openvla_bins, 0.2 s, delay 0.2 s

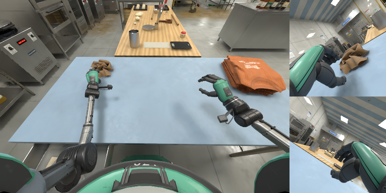R 301 -60 513, -33 -25 91, -17 -93 -32, 33, tips 15 23 124, 21 71 126, 4 71 126, -13 72 122, -28 74 109. L -346 -150 725, -20 -17 97, 18 96 20, 51, tips 15 -14 124, 21 -80 125, 4 -79 125, -13 -80 122, -28 -82 110. Base. Head 0 48. Camera 1334, 0 -61 -80

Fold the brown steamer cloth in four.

128 132 134 128 128 128 89 128 128 128 128 128 128 128 128 128 128 128 128 128 128 128 128 128 128 129 128 128 134 128 128 128 128 128 128 128 128 128 128 128 128 128 128 128 128 128 128 128 128
